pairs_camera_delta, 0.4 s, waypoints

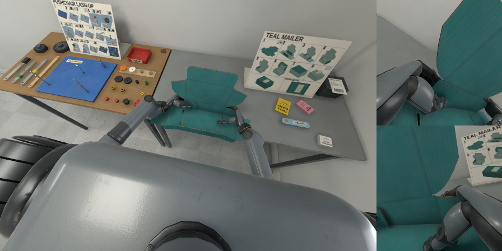R 198 -68 720, -71 -18 68, 38 -91 16, 94, tips 17 -7 123, 29 104 124, 6 105 124, -18 104 121. L 9 -128 722, 96 27 11, -21 89 -41, 16, tips 17 -30 122, 25 -61 123, 6 -65 124, -14 -61 121. Base. Head 12 66. Camera 1455, 0 -42 -91

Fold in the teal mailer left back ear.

R: position x=-8 y=+8 z=+12 rotation rx=-0.4 ry=-2.8 rz=+1.0 grip=-2 thumb thumb_x=-4 thumb_y=+1 thumb_z=+0 index index_x=+0 index_y=+0 index_z=+0 middle middle_x=+0 middle_y=+0 middle_z=+0 ring ring_x=+0 ring_y=+0 ring_z=+0 | L: position x=+0 y=-2 z=+3 rotation rx=-0.2 ry=-0.4 rz=-0.9 grip=-16 thumb thumb_x=+1 thumb_y=-12 thumb_z=-3 index index_x=+0 index_y=+7 index_z=-1 middle middle_x=+0 middle_y=+6 middle_z=-1 ring ring_x=+0 ring_y=+4 ring_z=+0 | base forward=+0 left=+0 turn_left=+0.0
